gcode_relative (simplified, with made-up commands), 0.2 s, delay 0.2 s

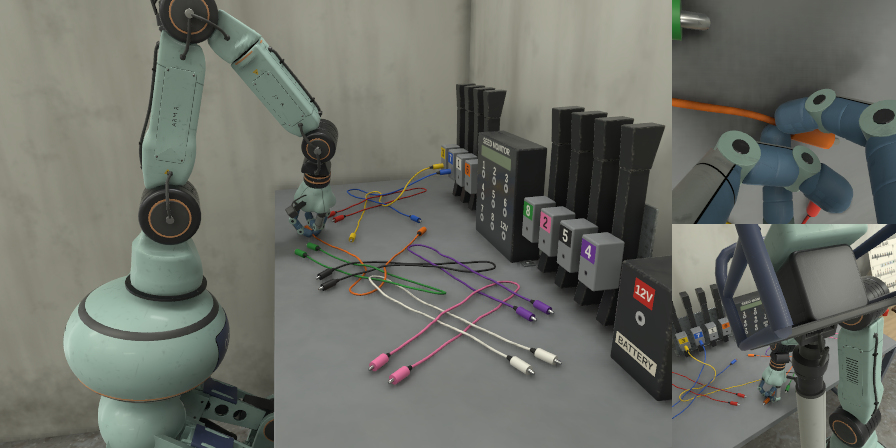R 253 125 5, -11 31 -94, -32 89 33, 14, tips 0 29 102, 8 -1 135, -8 -1 135. Base. Camera 197 -1059 447, 9 94 -33, 99 -12 -6

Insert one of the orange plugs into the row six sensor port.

G91 G1 X0.0 Y0.0 Z0.0 A0.0 B0.0 C0.0 S4.1
M100 (thumb) 0.0 -24.4 21.4
M100 (index) 21.6 7.9 8.0
M100 (middle) -21.4 9.6 8.0
